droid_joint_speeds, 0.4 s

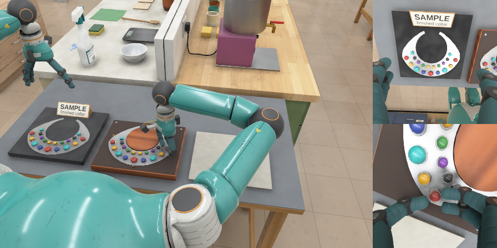R joints 109 59 -66 117 96 -94 51, 437 -102 44, 0 0 -100, 85 53 0, 16, tips 0 -17 129, 12 16 130, -12 16 131. L joints 142 84 -88 92 -66 105 -50, 500 304 231, 0 0 -100, 0 -100 0, 126, tips 0 75 145, 12 -74 147, -12 -74 147. Torso joints 373. Base. Camera -206 -265 757, 73 11 -67, 15 -99 0

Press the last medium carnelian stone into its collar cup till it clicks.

[0.00, -0.08, -0.02, -0.14, -0.04, 0.00, -0.07, 0.87, 0.000, 0.000, 0.000, 0.000, 0.000, 0.000, 0.000, 0.000, 0.000, 0.00, 0.00, 0.00, 0.00, 0.00, 0.00, 0.00, 0.00, 0.000, 0.000, 0.000, 0.000, 0.000, 0.000, 0.000, 0.000, 0.000, 0.000, 0.000, 0.000, 0.000]
